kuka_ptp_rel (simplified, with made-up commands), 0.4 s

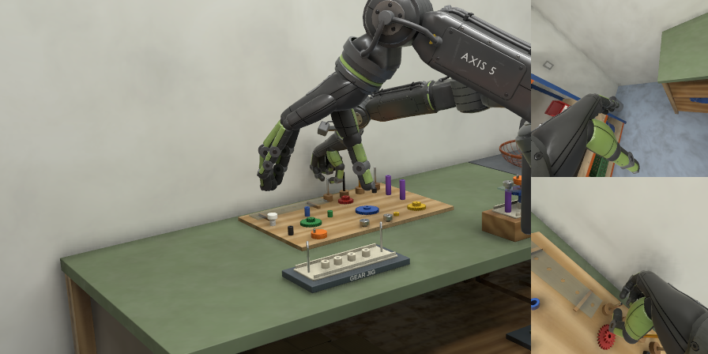R joints 77 53 -91 42 75 -42 30, 616 -579 904, 1 0 -100, 85 -52 1, 10, tips 17 29 106, 18 65 108, 6 44 74, -10 40 66, -22 40 59. L joints 61 113 -29 111 109 -80 9, 313 474 1224, 0 0 -100, -100 0 0, 96, tips 15 12 123, 21 -106 124, 4 -106 125, -13 -107 122, -28 -104 102. Torso joints 452. Base. Camera 6 1472 1517, 34 -90 -26, -94 -34 -6

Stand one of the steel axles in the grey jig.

R: PTP_REL {A1 -0.39, A2 -0.14, A3 0.09, A4 -0.31, A5 0.10, A6 0.36, A7 -0.12}
R: GRIP(10.2)
L: PTP_REL {A1 0.05, A2 0.05, A3 -0.03, A4 0.02, A5 0.03, A6 0.01, A7 -0.01}
